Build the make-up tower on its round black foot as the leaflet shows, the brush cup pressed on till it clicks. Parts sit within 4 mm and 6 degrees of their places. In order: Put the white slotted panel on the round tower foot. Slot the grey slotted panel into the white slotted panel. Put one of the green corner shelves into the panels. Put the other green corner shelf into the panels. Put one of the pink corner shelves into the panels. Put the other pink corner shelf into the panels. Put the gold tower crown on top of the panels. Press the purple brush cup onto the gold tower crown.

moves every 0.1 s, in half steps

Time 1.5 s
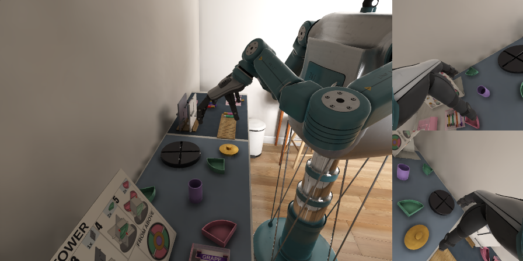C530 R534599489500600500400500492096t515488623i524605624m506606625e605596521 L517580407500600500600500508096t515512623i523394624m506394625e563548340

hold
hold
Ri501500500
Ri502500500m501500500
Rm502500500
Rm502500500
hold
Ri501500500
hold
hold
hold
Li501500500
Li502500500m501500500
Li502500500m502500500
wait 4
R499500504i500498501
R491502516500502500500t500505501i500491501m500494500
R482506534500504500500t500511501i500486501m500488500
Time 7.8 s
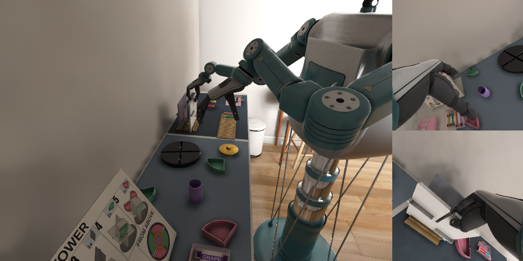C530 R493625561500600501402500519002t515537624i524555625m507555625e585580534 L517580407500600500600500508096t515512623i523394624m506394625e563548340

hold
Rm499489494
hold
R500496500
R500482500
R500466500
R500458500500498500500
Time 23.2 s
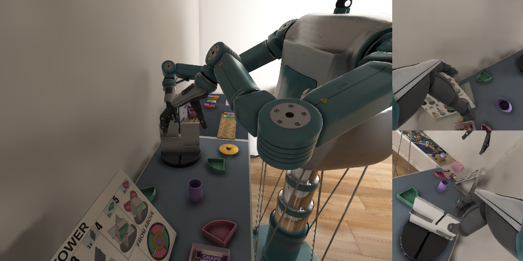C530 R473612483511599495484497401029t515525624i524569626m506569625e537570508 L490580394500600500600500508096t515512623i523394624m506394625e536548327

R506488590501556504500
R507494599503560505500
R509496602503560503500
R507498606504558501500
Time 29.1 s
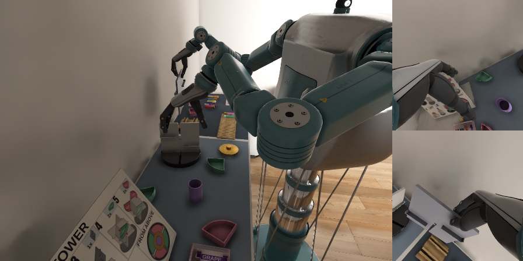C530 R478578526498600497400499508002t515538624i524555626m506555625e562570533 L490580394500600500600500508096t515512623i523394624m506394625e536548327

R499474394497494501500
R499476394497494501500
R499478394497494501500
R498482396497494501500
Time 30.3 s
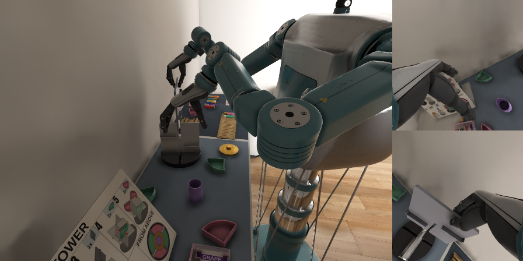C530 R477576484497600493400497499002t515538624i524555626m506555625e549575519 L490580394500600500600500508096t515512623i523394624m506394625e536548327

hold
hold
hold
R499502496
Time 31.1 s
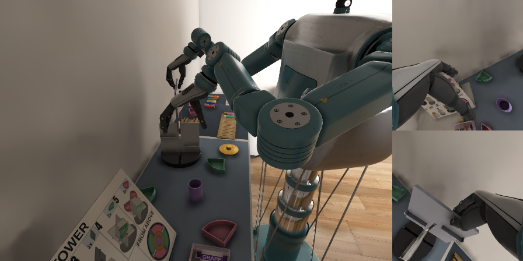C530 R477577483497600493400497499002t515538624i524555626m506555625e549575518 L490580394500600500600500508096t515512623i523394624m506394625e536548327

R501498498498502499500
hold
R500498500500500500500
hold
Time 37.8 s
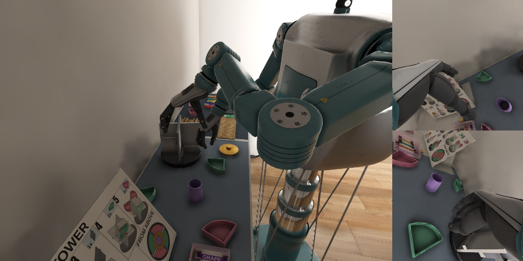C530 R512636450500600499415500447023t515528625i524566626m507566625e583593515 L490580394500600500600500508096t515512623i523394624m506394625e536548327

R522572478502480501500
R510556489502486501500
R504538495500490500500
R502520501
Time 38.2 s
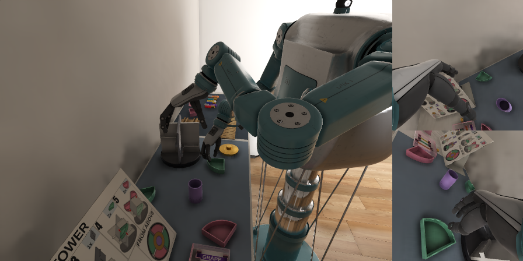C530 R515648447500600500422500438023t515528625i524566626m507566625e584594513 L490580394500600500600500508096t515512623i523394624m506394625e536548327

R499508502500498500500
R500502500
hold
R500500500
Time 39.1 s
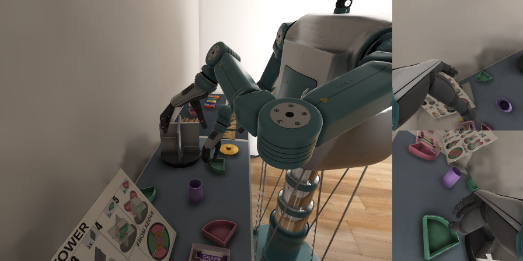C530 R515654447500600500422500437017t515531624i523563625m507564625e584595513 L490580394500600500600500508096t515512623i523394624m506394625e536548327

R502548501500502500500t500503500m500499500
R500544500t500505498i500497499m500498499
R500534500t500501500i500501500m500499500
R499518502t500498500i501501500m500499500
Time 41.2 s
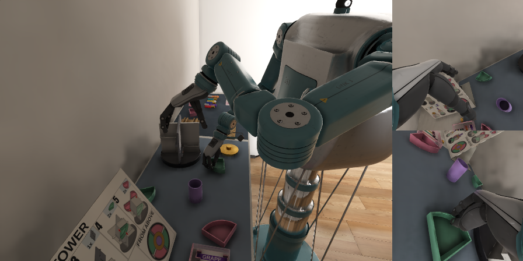C530 R515662447500600500422500438000t515539624i524552625m506553625e585596510 L490580394500600500600500508096t515512623i523394624m506394625e536548327

R500480500i498495498
R500458500
R497434501
R497416501
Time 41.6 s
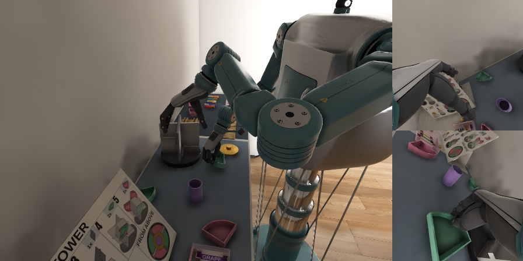C530 R515652447500600500422500438000t515539624i524552625m506553625e585595512 L490580394500600500600500508096t515512623i523394624m506394625e536548327

R497400503500502500500
R494394504500504500500
R492392506500506500500
R489392509501508498500
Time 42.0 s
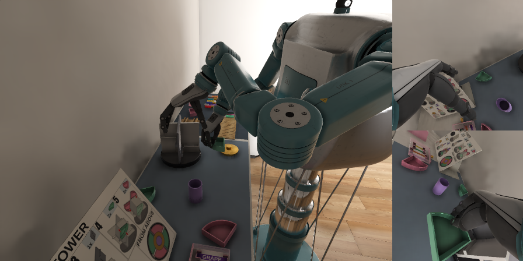C530 R513629448500600500420500441000t515539624i524552625m506553625e581592516 L490580394500600500600500508096t515512623i523394624m506394625e536548327

R484392511501510498500
R479394514500514500500
R470398520500520500500
R462404527501526498500
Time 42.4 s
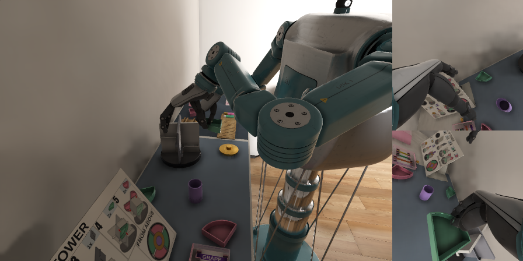C530 R508607452500600500413500451000t515539624i524552625m506553625e572590516 L490580394500600500600500508096t515512623i523394624m506394625e536548327

R446418537501536498500t502509497
R433434545501544498500
R423464555501550498500
R415490560501556498500
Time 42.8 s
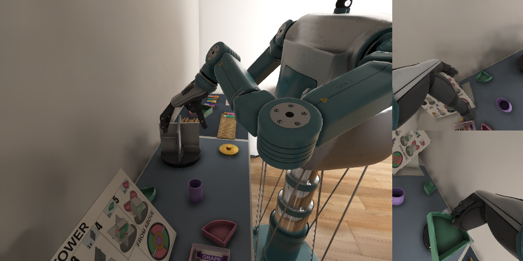C530 R493596462502600500402502482000t515539624i524552625m506553625e559587512 L490580394500600500600500508096t515512623i523394624m506394625e536548327

R412506564501560498500
R412510564503560499500
R413516566503560499500
R414518569500560500500
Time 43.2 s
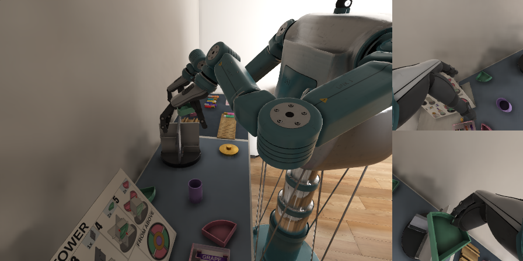C530 R477598474504600499402504521000t515539624i524552625m506553625e551585506 L490580394500600500600500508096t515512623i523394624m506394625e536548327

R418520570500560500500
R424522572503560499500
R435526569503554499500
R450532563500546500500
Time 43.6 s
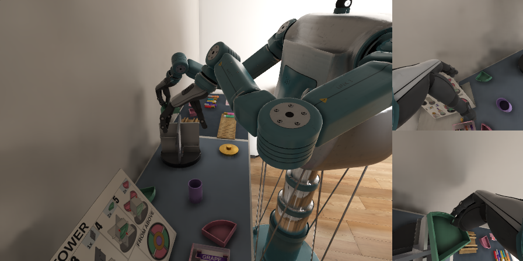C530 R460603490505600497422506563000t515539624i524552625m506553625e542580500 L490580394500600500600500508096t515512623i523394624m506394625e536548327

R463556555499538502500
R475580544502530501500
R483598532502520501500
R489606522502512501500
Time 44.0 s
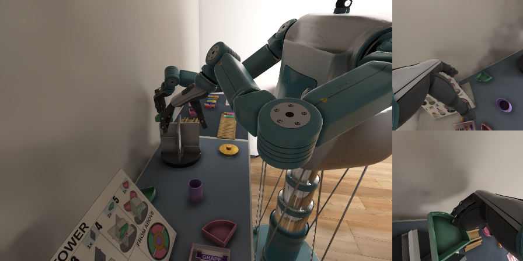C530 R455619499504600496437506577000t515539624i524552625m506553625e540579497 L490580394500600500600500508096t515512623i523394624m506394625e536548327

R494604511
R498592506501502503500
R499570502
R499548502
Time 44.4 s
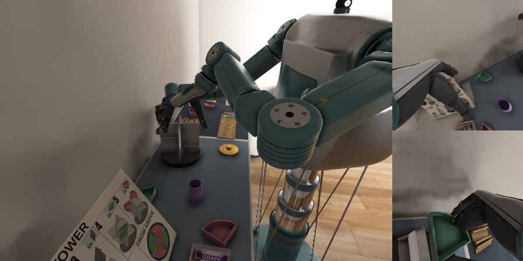C530 R454635500504600496438505578000t515539624i524552625m506553625e541581493 L490580394500600500600500508096t515512623i523394624m506394625e536548327

R500524500500500500500
R500510500
hold
hold
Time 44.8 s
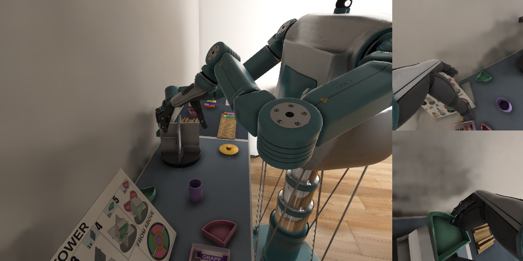C530 R454639500504600496438505579000t515539624i524552625m506553625e540581492 L490580394500600500600500508096t515512623i523394624m506394625e536548327

R501500498
hold
hold
hold
R509508492498494499500
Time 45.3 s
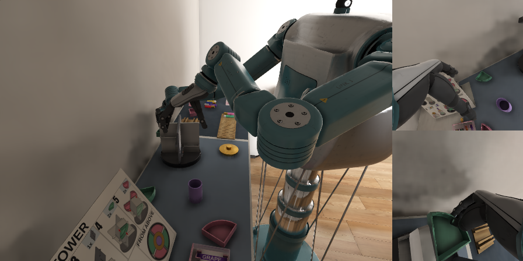C530 R454639500504600496438505578000t515539624i524552625m506553625e540581492 L490580394500600500600500508096t515512623i523394624m506394625e536548327

R520514483498490499500
R526518477498490499500
R527518475498490499500
R522516478e519514506
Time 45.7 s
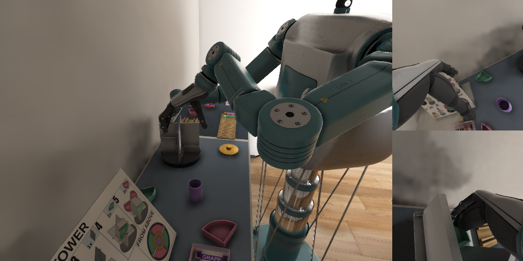C530 R460643495504600495432507573000t515539624i524552625m506553625e546585493 L490580394500600500600500508096t515512623i523394624m506394625e536548327

R516512484e513510506
R509510492
R503512497
R501510498
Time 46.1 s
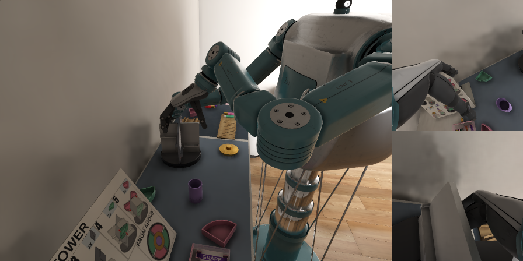C530 R461645493504600495432507573000t515539624i524552625m506553625e548587494 L490580394500600500600500508096t515512623i523394624m506394625e536548327

hold
R500502500
Rt503509497i499496499
hold
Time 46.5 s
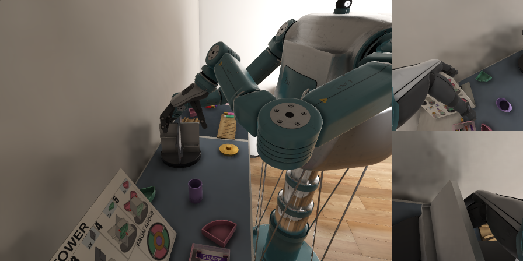C530 R461646493504600495432507573000t516539624i524552626m506553625e547587494 L490580394500600500600500508096t515512623i523394624m506394625e536548327

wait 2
Rt502507498i499496499
Rt501502499i500499499m500499499
Rt500499500i500501500m500501500
Rt500499500i500502500m500501500
Rt500498500i500502500m500502500
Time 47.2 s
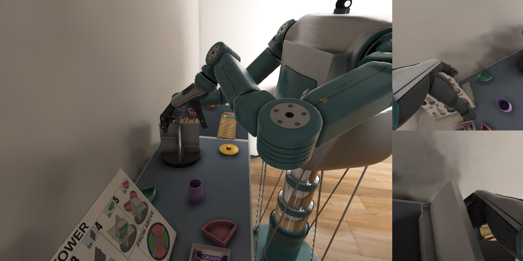C530 R461646493504600495432507573001t516538624i524553626m506554625e547587494 L490580394500600500600500508096t515512623i523394624m506394625e536548327

Rt500498500i500502500m500503500
Rt500494500i500507500m500506500
Rt500496500i500508500m500506500
Ri500506500
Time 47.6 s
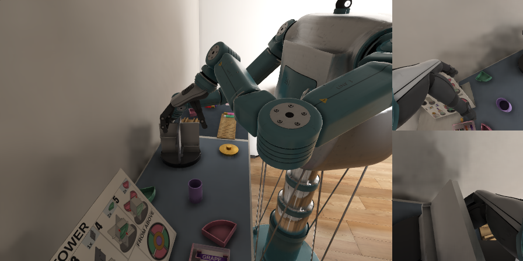C530 R461646493504600495432507573011t516533624i524559626m506560625e547587494 L490580394500600500600500508096t515512623i523394624m506394625e536548327

Rm500502501
Rt500499501
hold
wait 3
R500484500
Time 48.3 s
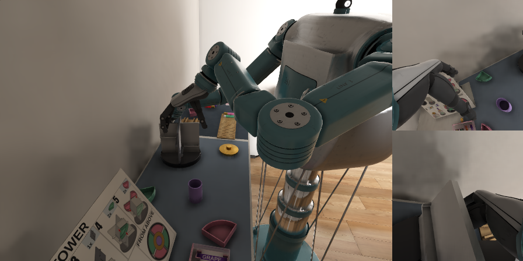C530 R461646493504600495432507573015t515532625i524562626m506562626e547587494 L490580394500600500600500508096t515512623i523394624m506394625e536548327

R502464501
R502442501500492500500
R503426503500484500500
R504412508501478498500
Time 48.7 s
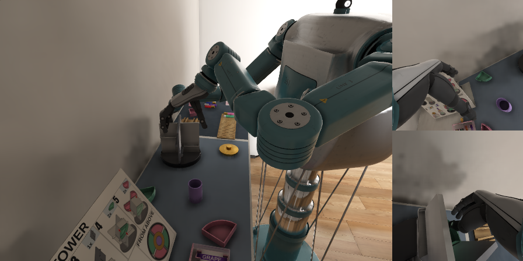C530 R461637493504600495429507571015t515532625i524562626m506562626e549587497 L490580394500600500600500508096t515512623i523394624m506394625e536548327

R508408515501474498500
R515418526500472500500
R522438537500472500500
R528466549500474500500
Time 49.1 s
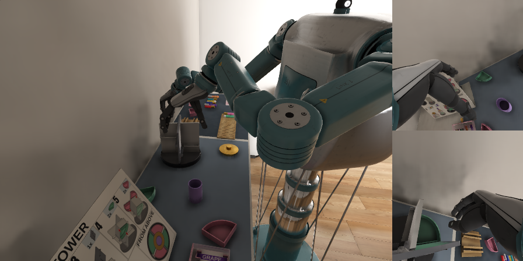C530 R465617499505600497416506554015t515532625i524562626m506562626e551584508 L490580394500600500600500508096t515512623i523394624m506394625e536548327

R534496557498476499500
R538524565498478499500e553492562
R540542570500478500500
R536550562500480500500
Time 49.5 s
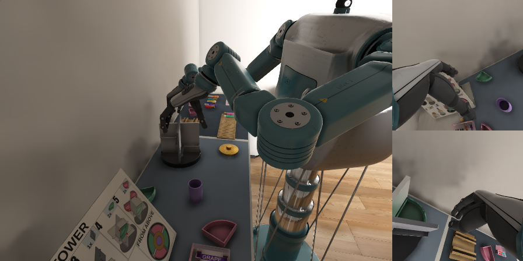C530 R472621512506600497408507538015t515532625i524562626m506562626e562583520 L490580394500600500600500508096t515512623i523394624m506394625e536548327

R528550549500482500500
R517544531500486500500
R510534516500490500500
R504520506
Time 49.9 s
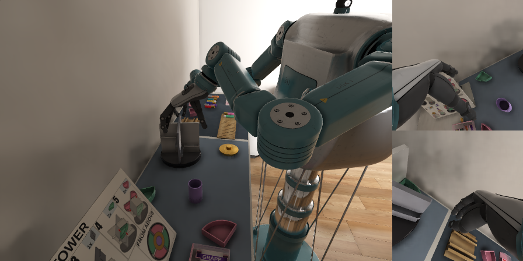C530 R476630519506600498404507528015t515532625i524562626m506562626e569583525 L490580394500600500600500508096t515512623i523394624m506394625e536548327

hold
hold
hold
B500498497
B500494487
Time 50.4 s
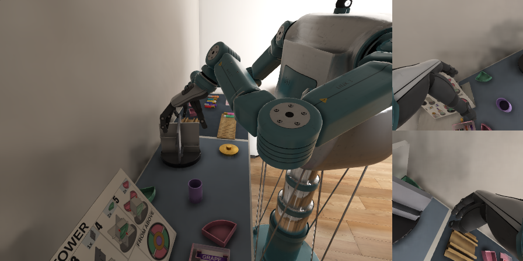C530 R477631520506600498404507528015t515532625i524562626m506562626e569583525 L490580394500600500600500508096t515512623i523394624m506394625e536548328

B499488472
B499481458
B499476446
B499472437
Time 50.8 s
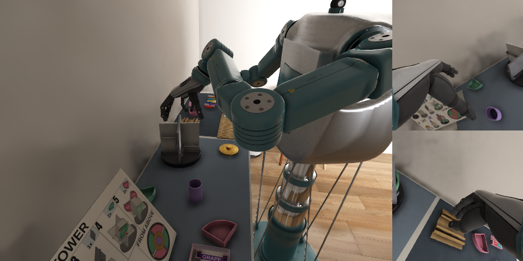C530 R490631542506600497408507539015t515532625i524562626m506562626e582583536 L488580416500600500600500496096t515512623i523394624m506394625e526548344

B498470431
B498469429
B498469429
B498470432
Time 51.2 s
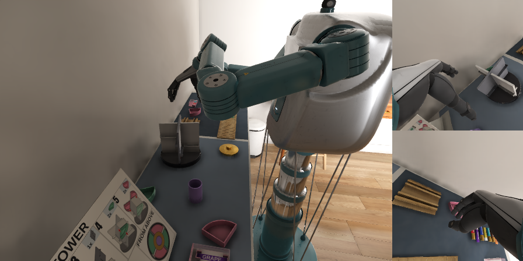C530 R515631574505600496417507556015t515532625i524562626m506562626e608583552 L489580450500600500597500478096t515512623i523394624m506394625e512548377

B498473439
B499477449
B500483460
B500489473
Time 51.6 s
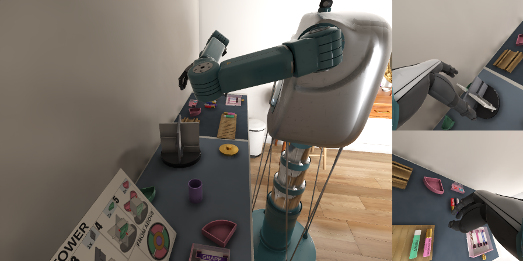C530 R547631601504600495429507570015t515532625i524562626m506562626e630583560 L498580484500600500591500459096t515512623i523394624m506394625e506548403

B500495488
hold
hold
hold
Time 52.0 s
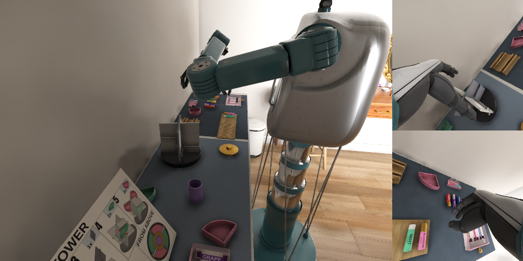C530 R550631603504600495431507572015t515532625i524562626m506562626e633583561 L499580487500600500591500458096t515512623i523394624m506394625e506548406

hold
hold
hold
hold
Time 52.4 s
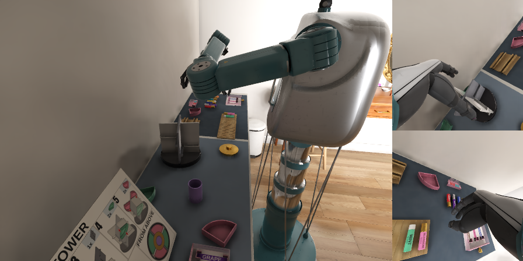C530 R550631603505600495431507572015t515532625i524562626m506562626e632583561 L499580487500600500591500458096t515512623i523394624m506394625e506548406

L492510485t500496501i500507501m500504500
L483520467t500491501i500513501m500510500
L471532446t500489501i501514501m500512500
L462540431500502500500t500487500i501511500m500512500
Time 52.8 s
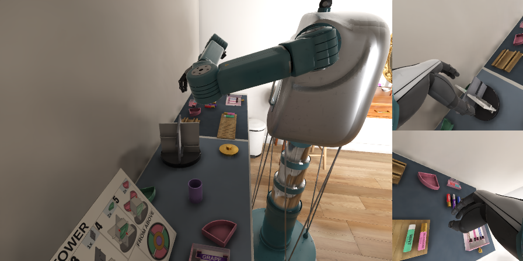C530 R550631603504600495431507572015t515532625i524562626m506562626e633583561 L495584481500600500591500458083t515503624i524407626m506403625e506550399

L457548421t500488500i500511500m500512500
L454550415500502500500t500488500i500511500m500512500
L453552413500502500500t500487500i500511500m500512500e524500402
L453552413t500489500i500512500m500512500e526492408
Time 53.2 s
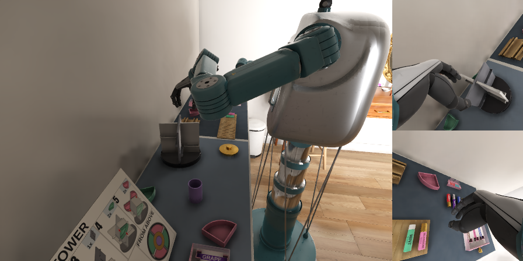C530 R550631603504600495431507572015t515532625i524562626m506562626e633583561 L486594463500600500590500456054t515488624i524421626m506418625e510552379

L455552414500502500500t500490500i500512500m500512500
L455552414t500491500i500506500m500512500
L453552413t500490500i500505500m500505500
L453552413t500497500m500504500
